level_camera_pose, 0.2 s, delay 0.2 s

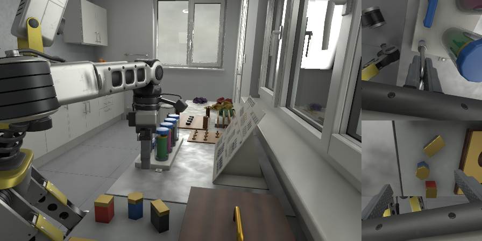R -78 238 592, 0 100 0, 7 0 -100, 110. L -141 300 917, 1 100 0, 99 -1 -16, 8. Base. Camera 420, 1 24 97, 100 -3 0
R480560398500600500507500400110 L465575479501600500599499484008 B500500500

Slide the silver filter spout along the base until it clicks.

L465578480501600500599499484000
